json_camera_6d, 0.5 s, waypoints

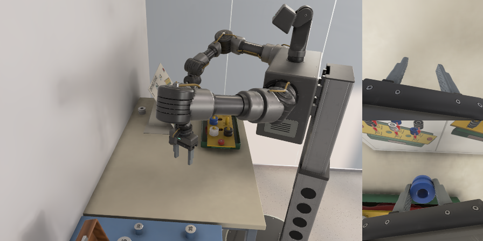R 58 -31 1624, -1 87 49, -18 -49 85, 44. L 9 152 1163, 0 87 49, -76 -32 56, 62. Base. Camera 838, 0 -87 -49
{"right": {"position": [0.058, -0.031, 1.624], "rotation": [-0.983, 0.081, -0.165, -0.184, -0.488, 0.853], "gripper": 0.044}, "left": {"position": [0.009, 0.152, 1.163], "rotation": [-0.650, 0.377, -0.660, -0.760, -0.320, 0.565], "gripper": 0.062}, "base": [0.000, 0.000, 0.000]}

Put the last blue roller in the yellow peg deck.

{"right": {"position": [0.058, -0.059, 1.608], "rotation": [-0.983, 0.083, -0.163, -0.183, -0.488, 0.854], "gripper": 0.034}, "left": {"position": [0.009, 0.153, 1.163], "rotation": [-0.649, 0.377, -0.660, -0.760, -0.321, 0.565], "gripper": 0.062}, "base": [0.000, 0.000, 0.000]}
